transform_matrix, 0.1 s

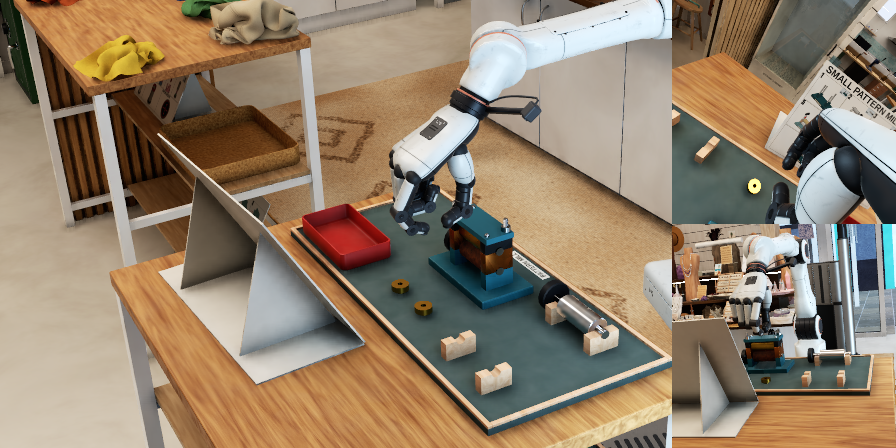R 658 184 156, 1 2 -100, 95 30 1, 9, tips 25 45 154, 25 89 157, 9 61 105, -14 57 94, -30 56 85. Camera 970 1722 994, -9 -88 -46, -99 14 -8
matrix: -0.297 0.955 0.009 0.658 0.955 0.297 0.016 0.184 0.012 0.014 -1.000 0.156; gripper: 0.009; thumb: 0.025 0.045 0.154; index: 0.025 0.089 0.157; middle: 0.009 0.061 0.105; ring: -0.014 0.057 0.094; little: -0.030 0.056 0.085

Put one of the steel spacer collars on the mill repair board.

matrix: -0.299 0.954 0.002 0.613 0.954 0.299 0.013 0.174 0.012 0.005 -1.000 0.171; gripper: 0.007; thumb: 0.024 0.045 0.154; index: 0.025 0.088 0.157; middle: 0.009 0.061 0.106; ring: -0.014 0.056 0.094; little: -0.029 0.056 0.085
